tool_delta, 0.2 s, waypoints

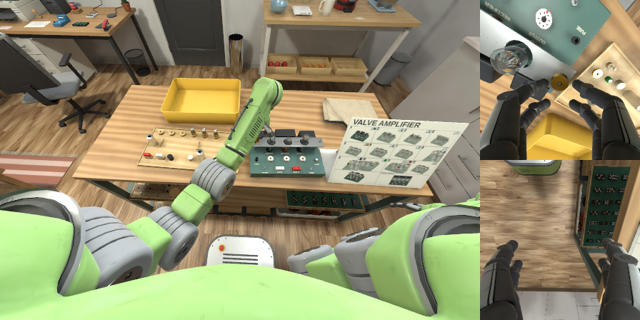R 599 609 92, 0 100 0, 1 0 100, 126, tips 18 -74 147, 18 74 147, -18 74 147, -18 -74 147. L 62 565 466, -9 99 14, -85 0 -52, 36, tips 18 26 147, 18 -26 147, -18 -23 146, -18 23 146. Base. Camera 1477, 0 86 51, 100 0 0

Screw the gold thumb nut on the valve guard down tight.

R499498500500500500500i500500500m500500500r500500500 L502500499500499500498t500498500i500501500m500499500r500501500 B500500500
